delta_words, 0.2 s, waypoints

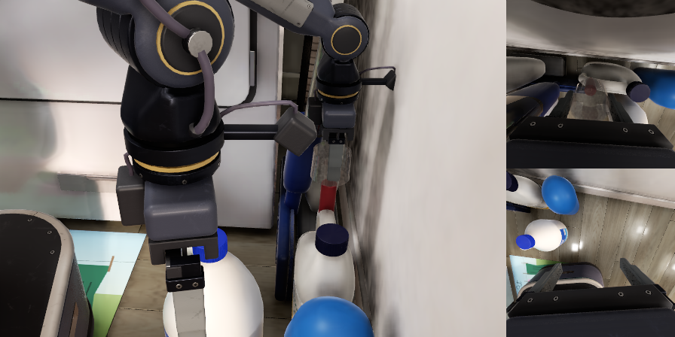R -55 311 305, 0 100 0, 16 0 -99, 110. L 136 439 707, 3 100 1, -7 1 -100, 64. Camera 765, 0 54 84, 100 0 0

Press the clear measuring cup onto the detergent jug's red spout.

R right 0 tipaway 0 L down 12 away 1 tipaway 0 close 6
